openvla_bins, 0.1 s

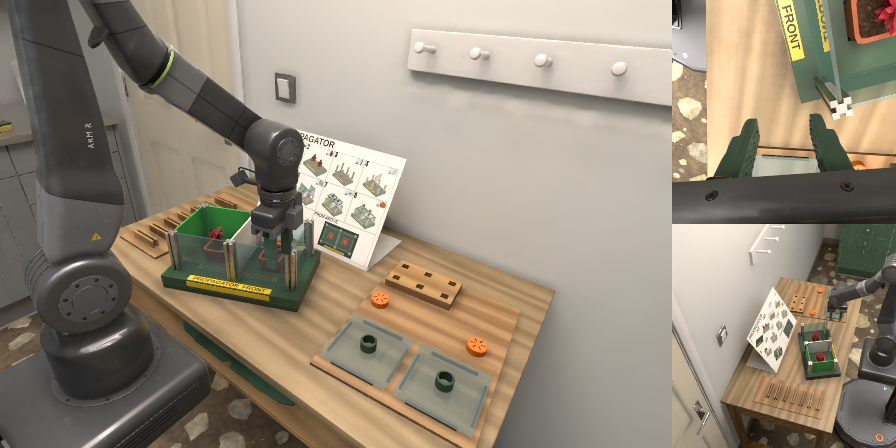R -111 62 765, -4 86 50, 39 -45 80, 44. Base. Camera 600, 4 -87 -50

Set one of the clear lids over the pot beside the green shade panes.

149 135 120 128 131 131 112 128 128 128
